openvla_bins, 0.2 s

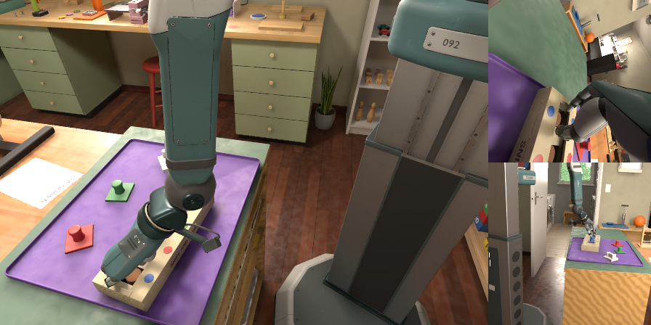R -211 198 570, -28 49 82, -72 45 -52, 21, tips 15 22 125, 15 72 126, 6 44 70. Base. Camera 568, -2 -76 -64

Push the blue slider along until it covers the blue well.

128 128 128 128 128 128 58 128 128 128 128 128 128 128 127 130 128 128 128
